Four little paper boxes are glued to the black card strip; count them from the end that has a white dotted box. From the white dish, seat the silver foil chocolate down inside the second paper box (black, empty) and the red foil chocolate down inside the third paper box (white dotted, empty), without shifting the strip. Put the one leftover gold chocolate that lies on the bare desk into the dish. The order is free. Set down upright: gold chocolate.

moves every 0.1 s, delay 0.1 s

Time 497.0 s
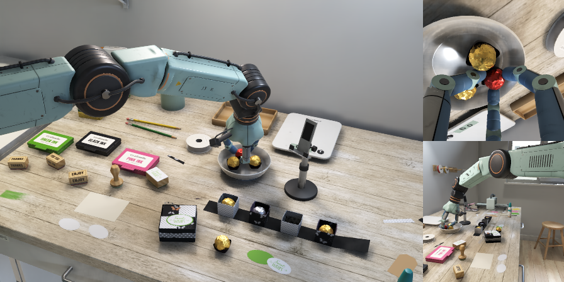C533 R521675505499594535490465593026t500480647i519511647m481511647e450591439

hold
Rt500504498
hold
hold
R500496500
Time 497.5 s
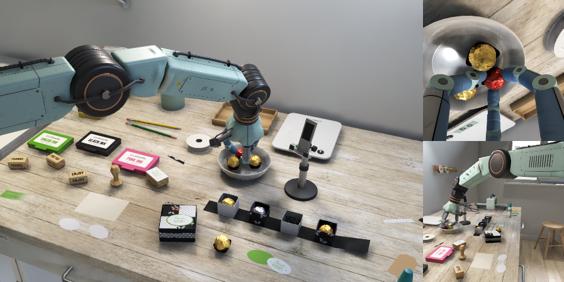C533 R521675505499594535490465593025t500481646i518511646m482510647e450591439

R500490500
R500480499
R499472495
R498467484498502501500
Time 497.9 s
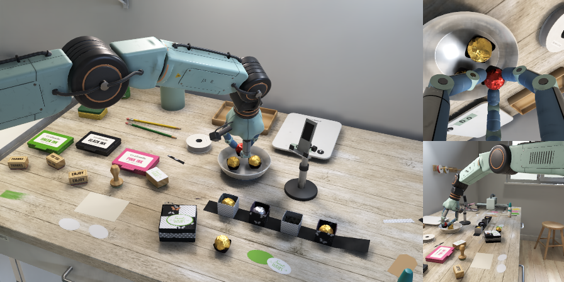C533 R521667504499594535490465593025t500481646i518511646m482510647e449583439

R495469471497505502500
R493480458496507502500
R493493451495509502500
R495499448494510502500
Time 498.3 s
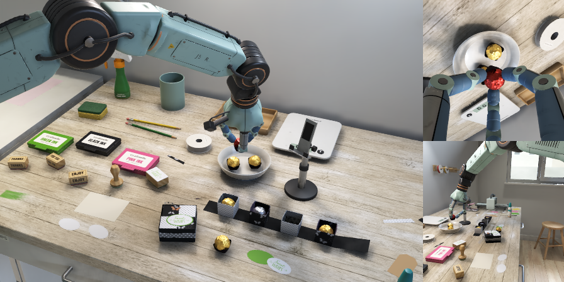C533 R518658487501595531500469595025t500481646i518511646m482510647e448561432

R499500447494510502500
R507500449494511502500
R516500452493511502500
R527501456493511501500
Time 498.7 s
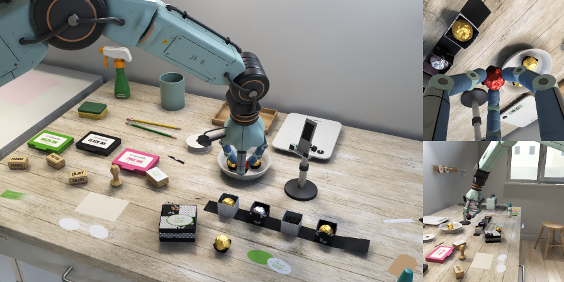C533 R520658465502598522516478596025t500481646i518511646m482510647e448554423

R535501461494511501500
R539501465494510500500
R540502469495509500500
R536506474496509500500
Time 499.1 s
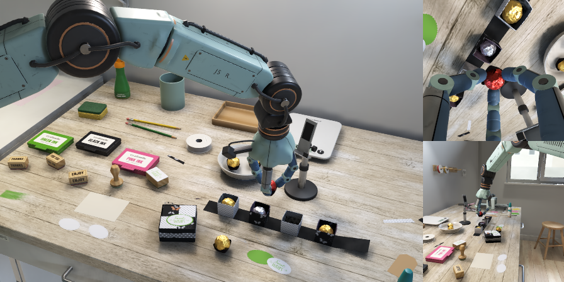C533 R536659448504599513531486594025t500481646i518511646m482510647e455567417

R529512480497507499500
R517514489498504499500
R506513497t500503499i494498497
R501508501
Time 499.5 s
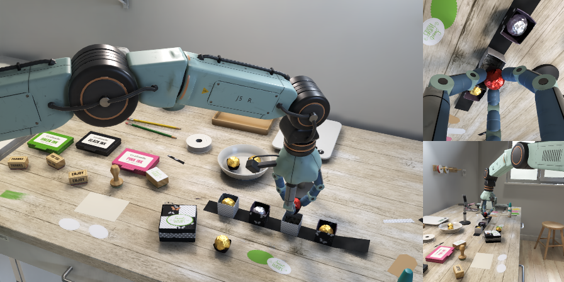C533 R544664442504599510538489592024t500481646i518511646m482510647e459582415

hold
hold
R500499500
R500500500
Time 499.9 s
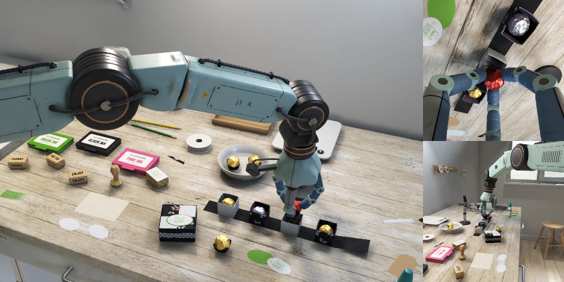C533 R544665443505599510538489592024t500480646i518511646m482510647e459582415

R501503500
R501506500
R501509500
R500511500
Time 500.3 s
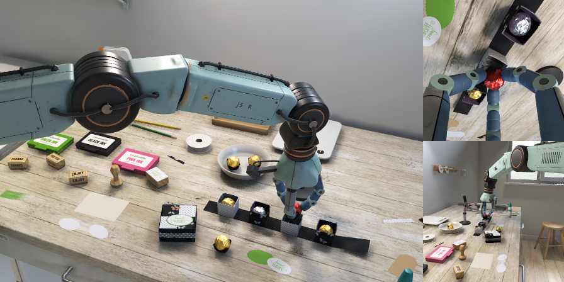C533 R544667443505599510538489592024t500480646i518511646m482510647e459585415

R500510500
R501507500
R500504500
hold
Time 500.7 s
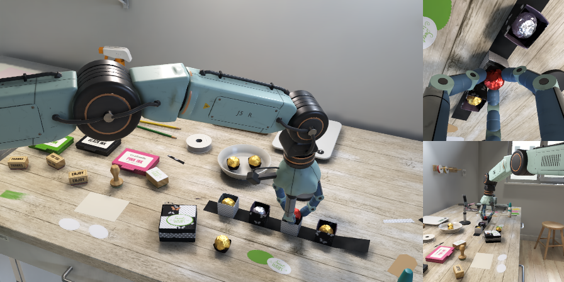C533 R544671442505599510538489592024t500480646i518511646m482510647e460587415

hold
hold
Rt500502499i497499499m503499499
Rt500501500i499500500m501500500
Rt500498500i502501500m498501500
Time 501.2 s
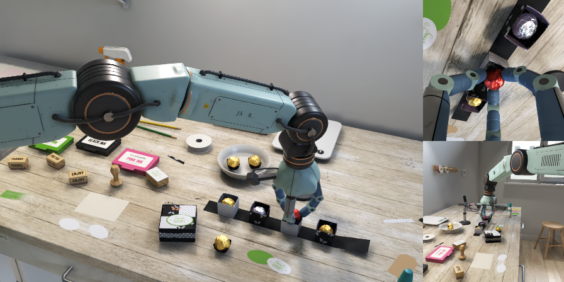C533 R544670442505599510538489592025t500480646i518511646m482510647e460587415

Rt500496500i503502500m497502500
hold
Rt500497500i501501500
Rt500498500
